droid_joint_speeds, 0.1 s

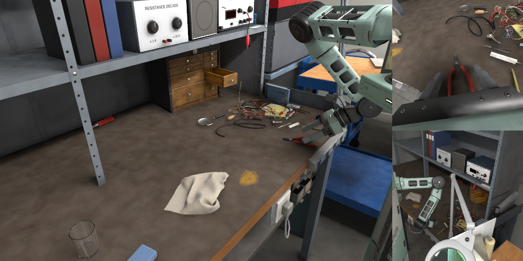R joints 69 86 -29 131 -60 -98 -14, 324 -425 32, 78 -25 -58, -30 -95 0, 75. Torso joints 865. Camera 745 462 540, -1 -89 -47, -100 4 -4

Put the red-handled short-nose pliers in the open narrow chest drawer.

[0.02, 0.13, 0.07, -0.14, 0.07, 0.03, 0.00, 0.32, 0.000]
